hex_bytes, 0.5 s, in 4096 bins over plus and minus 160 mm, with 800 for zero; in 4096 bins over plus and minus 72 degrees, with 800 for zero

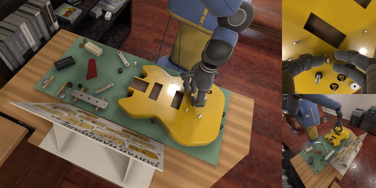R 257 653 406, -1 100 0, -10 0 99, 18, tips 0 -22 159, 15 20 161, -15 19 160. Base. Camera 716, 6 85 52, 100 -8 0

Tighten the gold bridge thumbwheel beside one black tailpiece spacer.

7F380183C7FD80038CE21800800800800800800800800800800800800
